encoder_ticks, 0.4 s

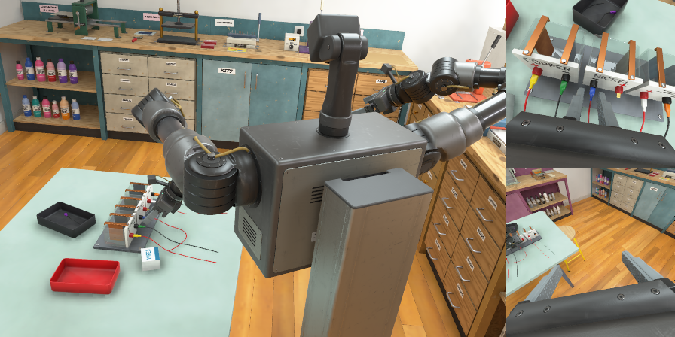R joints 25 117 -15 143 -27 -6 -69, 436 -375 405, 78 31 -55, 48 -86 18, 110. L joints 95 5 -140 93 -75 -17 63, 560 287 47, 30 56 -77, 88 -47 0, 25. Torso joints 804. Base. Camera -654 526 880, 79 -39 -47, -41 -91 6
2332,3379,1880,3680,1742,1984,1266,110,3125,2105,457,3101,1193,1852,2767,25,804,0,0,2048

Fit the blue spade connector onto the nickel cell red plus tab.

2331,3380,1881,3680,1742,1983,1266,110,3124,2106,457,3100,1194,1852,2766,3,804,0,0,2048
